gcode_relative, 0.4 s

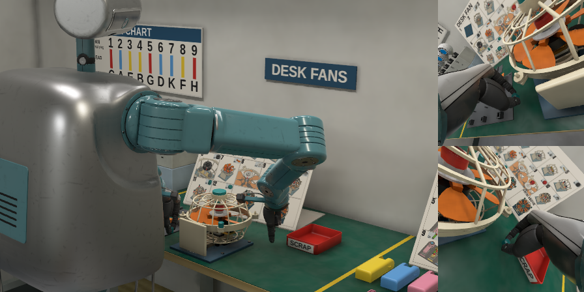R 570 -114 836, 6 4 -100, 86 50 7, 4, tips 15 32 125, 16 58 126, 7 44 65. L 420 128 837, 7 2 -100, -94 -35 -8, 2, tips 15 -34 124, 16 -58 126, 7 -44 64. Base. Camera -754 -1112 1478, 72 65 -23, 67 -74 1

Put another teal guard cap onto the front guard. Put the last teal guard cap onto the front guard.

T1 G91 G1 X-4.0 Y14.6 Z41.9 A0.0 B-0.1 C3.8 S0.0
T1 M100 (middle) 0.1 0.0 1.2
T2 G91 G1 X-0.5 Y-9.1 Z42.8 A-0.1 B0.0 C3.3 S0.0
